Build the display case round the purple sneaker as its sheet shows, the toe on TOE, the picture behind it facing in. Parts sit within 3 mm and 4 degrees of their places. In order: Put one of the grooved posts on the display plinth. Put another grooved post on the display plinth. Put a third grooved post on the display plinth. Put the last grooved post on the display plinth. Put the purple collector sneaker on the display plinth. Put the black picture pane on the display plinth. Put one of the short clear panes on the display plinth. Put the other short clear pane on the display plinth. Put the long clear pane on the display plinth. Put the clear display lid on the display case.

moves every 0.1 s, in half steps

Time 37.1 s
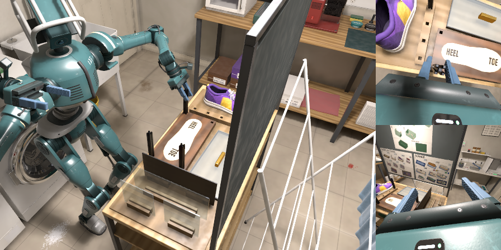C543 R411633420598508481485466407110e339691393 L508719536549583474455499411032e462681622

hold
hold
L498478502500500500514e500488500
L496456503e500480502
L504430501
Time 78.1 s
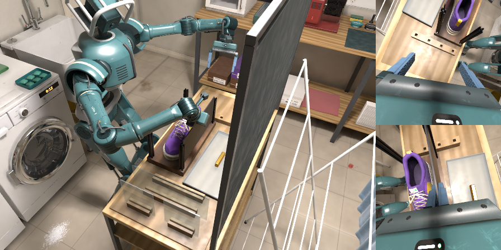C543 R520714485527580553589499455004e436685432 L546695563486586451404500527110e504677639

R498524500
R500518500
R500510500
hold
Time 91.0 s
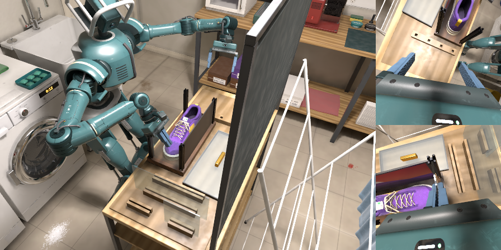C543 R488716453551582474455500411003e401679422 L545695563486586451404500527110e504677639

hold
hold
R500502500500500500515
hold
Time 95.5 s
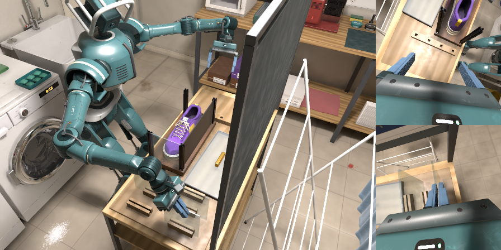C543 R505724381554580473455500411004e406682423 L546695563486586451404500527110e504677639

hold
hold
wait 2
R500478500
R500454500
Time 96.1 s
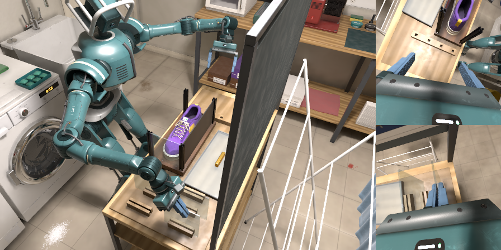C543 R505724381554580473455500411003e406682423 L546695563486586451404500527110e504677639

R500430500
R500416502
R502404502
R502394500
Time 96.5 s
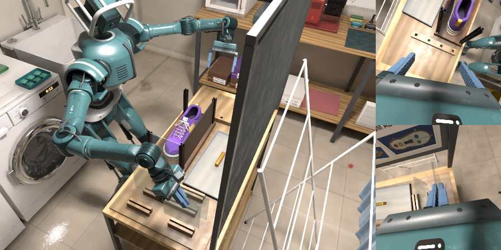C543 R505709381554580473455500411003e407678423 L546695563486586451404500527110e504677639

R500390498
R500390500
R500392502e533460505
R503394508
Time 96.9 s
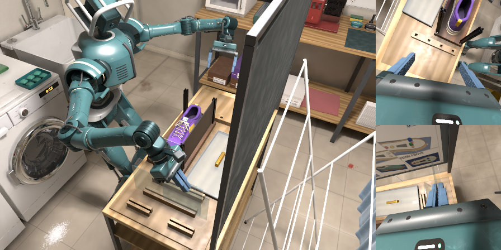C543 R505684382554580474455501410003e414672424 L546695563486586451404500527110e504677639

R504402528
R508418553
R512444581
R515472599
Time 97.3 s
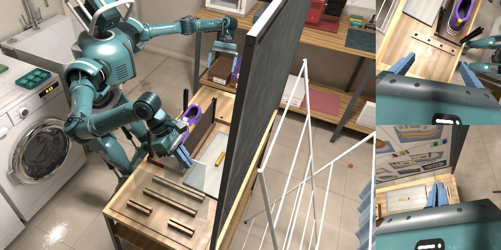C543 R506667392554580474455501410003e418666425 L546695563486586451404500527110e504676639

R514492607
R514500607
R514502609
R516502609
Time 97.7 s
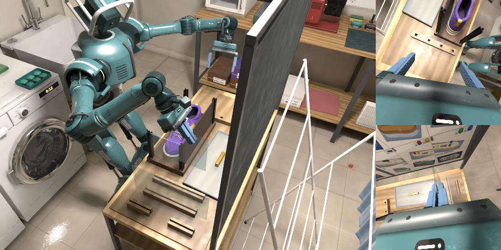C543 R509665414554580473455500411003e420666425 L546695563486586451404500527110e504676639

R516502609e524490509
R516502609
R514498609
R514498609
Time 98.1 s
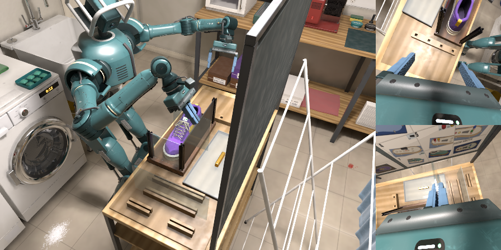C543 R512666434554580473455500411003e426664428 L545695563486586451404500527110e504677639

R514500609
R516500609500500500500
R516500607
R516500607e552468537
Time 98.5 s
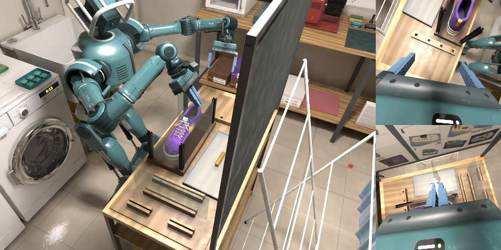C543 R516665459553580473455500411003e438661433 L546695563486586451404500527110e504677639

R514500609e546458540
R514498609e541446544
R514500609e544450552
R516500607e543450558
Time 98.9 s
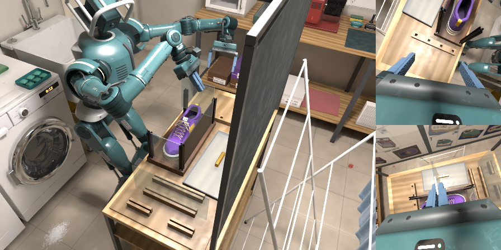C543 R519665482553580473455500411003e447651443 L545695563486586451404500527110e504677639

R516500607e546458564
R514498607e540454569
R514500607e537456575
R514500607e538466579
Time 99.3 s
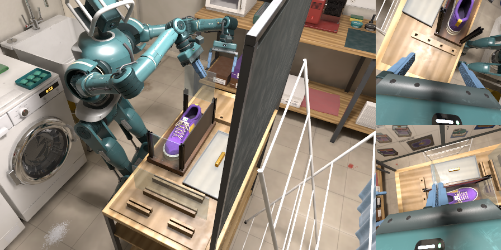C543 R522665505553580473455500411003e456641458 L546695563486586451404500527110e504677639

R513502603e540480581
R512506595
R509512572
R507516546
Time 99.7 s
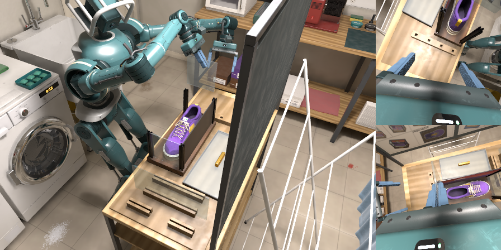C543 R524667524553580473455500411003e463639473 L546695563486586451404500527110e504677639

R503514520
R501510506
R500506500
R500504500
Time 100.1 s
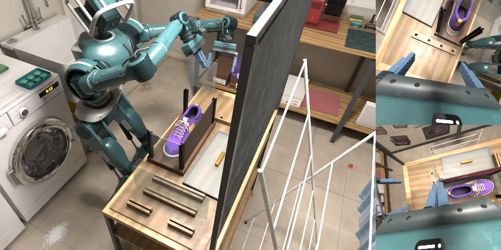C543 R525669527553580473455500411003e465639475 L546695563486586451404500527110e504677639

R500504500
R500504500
R500504500
R500504500
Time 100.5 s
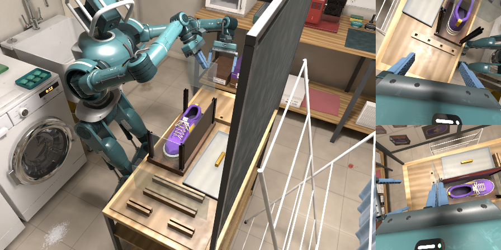C543 R525670527553580473455500411003e465640475 L546695563486586451404500527110e504677639

hold
hold
hold
R498502500
R498508500
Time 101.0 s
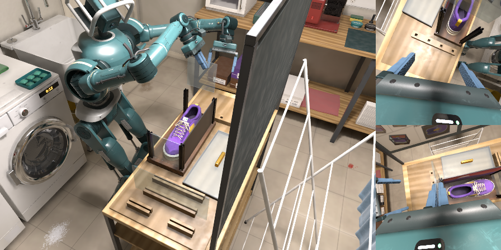C543 R525671527553580473455500411003e465640475 L546695563486586451404500527110e504677639

R500512500
R500512500
R500510500
R498510500
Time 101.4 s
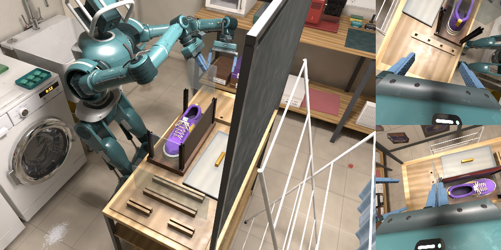C543 R525673527553580473455500411003e465641474 L546695563486586451404500527110e504677639

R500512500
R500512500
R500512500
R498510500
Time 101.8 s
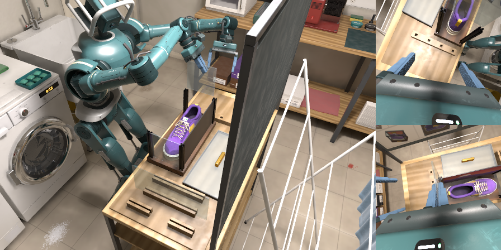C543 R525676527553580473455500411003e466642474 L546695563486586451404500527110e504677639

R500510500
R500512500
R500512500
R500512500
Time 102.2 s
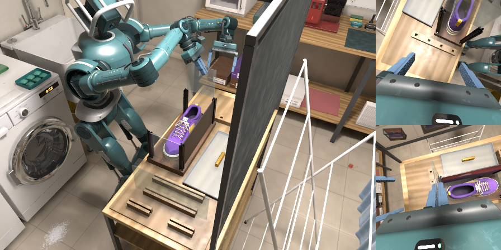C543 R525678527553580473455500411003e466643474 L546695563486586451404500527110e504677639

R500510500
R500512500
R500510500
R498512500
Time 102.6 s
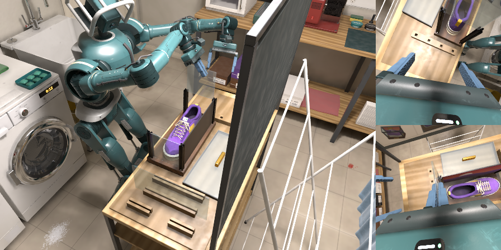C543 R525681527553580473455500411003e466644473 L546695563486586451404500527110e504677639

hold
R500504500
hold
hold
R500522500
